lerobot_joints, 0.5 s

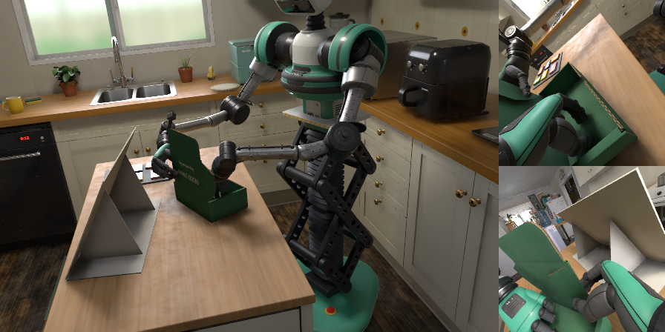R joints 31 18 -19 70 82 -55 4, 574 -55 971, -17 85 -50, 98 20 1, 3, tips 15 30 124, 24 48 125, 6 47 123, -10 43 56, -22 42 51. L joints 40 23 -44 76 70 -73 -66, 490 57 878, 7 2 -100, 4 100 2, 26, tips 15 -26 124, 24 -67 125, 6 -67 125, -10 -41 66, -22 -40 59. Torso joints 361. Base. Camera 1056 1147 1516, -50 -78 -39, -82 56 -8
{"right_j1.pos": 31.2, "right_j2.pos": 17.6, "right_j3.pos": -19.0, "right_j4.pos": 70.5, "right_j5.pos": 81.8, "right_j6.pos": -55.5, "right_j7.pos": 4.4, "right_grip.pos": 3, "right_thumb_x.pos": 15.1, "right_thumb_y.pos": 29.9, "right_thumb_z.pos": 123.8, "right_index_x.pos": 23.9, "right_index_y.pos": 48.5, "right_index_z.pos": 124.5, "right_middle_x.pos": 6.4, "right_middle_y.pos": 46.8, "right_middle_z.pos": 122.8, "right_ring_x.pos": -9.7, "right_ring_y.pos": 42.7, "right_ring_z.pos": 55.8, "right_little_x.pos": -21.9, "right_little_y.pos": 42.0, "right_little_z.pos": 51.2, "left_j1.pos": 39.7, "left_j2.pos": 22.6, "left_j3.pos": -43.7, "left_j4.pos": 76.1, "left_j5.pos": 70.4, "left_j6.pos": -73.0, "left_j7.pos": -65.6, "left_grip.pos": 27, "left_thumb_x.pos": 15.0, "left_thumb_y.pos": -25.9, "left_thumb_z.pos": 124.4, "left_index_x.pos": 23.7, "left_index_y.pos": -66.6, "left_index_z.pos": 124.8, "left_middle_x.pos": 6.4, "left_middle_y.pos": -67.3, "left_middle_z.pos": 125.2, "left_ring_x.pos": -10.3, "left_ring_y.pos": -40.6, "left_ring_z.pos": 66.2, "left_little_x.pos": -21.7, "left_little_y.pos": -39.5, "left_little_z.pos": 59.3, "t1.pos": 361.1, "forward.pos": 0.0, "left.pos": 0.0, "turn_left.pos": 0.0}

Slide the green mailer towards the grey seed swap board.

{"right_j1.pos": 31.5, "right_j2.pos": 18.3, "right_j3.pos": -18.3, "right_j4.pos": 69.9, "right_j5.pos": 82.7, "right_j6.pos": -56.5, "right_j7.pos": 3.4, "right_grip.pos": 20, "right_thumb_x.pos": 15.5, "right_thumb_y.pos": 21.2, "right_thumb_z.pos": 124.0, "right_index_x.pos": 25.9, "right_index_y.pos": 65.4, "right_index_z.pos": 125.6, "right_middle_x.pos": 5.8, "right_middle_y.pos": 62.8, "right_middle_z.pos": 123.8, "right_ring_x.pos": -9.7, "right_ring_y.pos": 42.7, "right_ring_z.pos": 58.8, "right_little_x.pos": -20.9, "right_little_y.pos": 40.0, "right_little_z.pos": 53.2, "left_j1.pos": 39.6, "left_j2.pos": 22.4, "left_j3.pos": -44.0, "left_j4.pos": 75.3, "left_j5.pos": 70.0, "left_j6.pos": -72.7, "left_j7.pos": -66.1, "left_grip.pos": 28, "left_thumb_x.pos": 14.7, "left_thumb_y.pos": -26.3, "left_thumb_z.pos": 124.8, "left_index_x.pos": 24.5, "left_index_y.pos": -67.9, "left_index_z.pos": 125.4, "left_middle_x.pos": 5.9, "left_middle_y.pos": -67.1, "left_middle_z.pos": 124.7, "left_ring_x.pos": -10.3, "left_ring_y.pos": -40.6, "left_ring_z.pos": 66.0, "left_little_x.pos": -21.6, "left_little_y.pos": -39.5, "left_little_z.pos": 58.6, "t1.pos": 360.7, "forward.pos": 0.0, "left.pos": 0.1, "turn_left.pos": 0.0}
